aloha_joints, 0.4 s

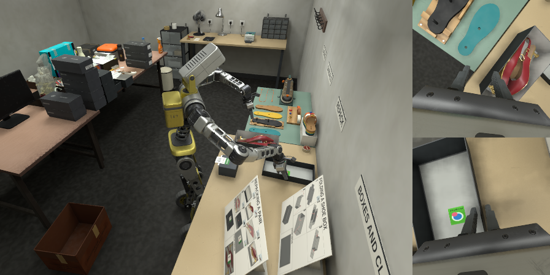R joints 55 51 -73 75 -132 60 64, 556 -395 38, 37 -22 -90, -52 -86 0, 20. L joints 87 34 -93 100 -106 77 65, 498 104 187, 26 -6 -96, -7 -100 4, 51. Torso joints 470. Base. Camera -133 -1363 1141, 16 79 -59, 98 -21 -1
[1.526, 0.588, -1.629, 1.738, -1.845, 1.337, 1.128, 0.46, 0.960, 0.888, -1.281, 1.310, -2.309, 1.054, 1.121, 0.18, 0.470, 0.000, 0.000, 0.000]

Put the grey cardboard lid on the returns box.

[1.526, 0.588, -1.629, 1.737, -1.845, 1.336, 1.127, 0.46, 0.951, 0.865, -1.283, 1.258, -2.311, 1.024, 1.105, 0.18, 0.470, 0.000, 0.000, 0.000]
